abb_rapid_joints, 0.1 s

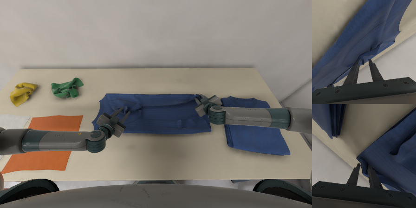R joints 56 53 -99 117 -7 -64 64, 628 -275 836, 82 0 -58, -33 82 -46, 30. L joints 42 53 -98 130 -27 -67 68, 519 182 850, 84 -23 -49, 44 82 36, 36. Torso joints 777. Base. Head 0 55. Camera 127 0 1491, 57 0 -82, 0 -100 0
T_ROB_R: MoveAbsJ [55.6,53.0,-99.3,117.1,-7.5,-64.3,64.0], vmax, fine, tool0;
T_ROB_R: g_MoveTo 29.6;
T_ROB_L: MoveAbsJ [42.1,52.9,-97.6,130.4,-26.7,-67.0,67.8], vmax, fine, tool0;
T_ROB_L: g_MoveTo 36.0;
Set_torso [776.9];
Set_base [0.0,0.0,0.0];
Set_head [0.0,55.0];

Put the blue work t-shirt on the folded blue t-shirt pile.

T_ROB_R: MoveAbsJ [59.4,54.0,-99.6,119.6,2.1,-65.1,61.7], vmax, fine, tool0;
T_ROB_L: MoveAbsJ [45.2,53.3,-96.5,134.5,-16.1,-70.5,65.7], vmax, fine, tool0;
Set_base [0.1,0.0,0.0];
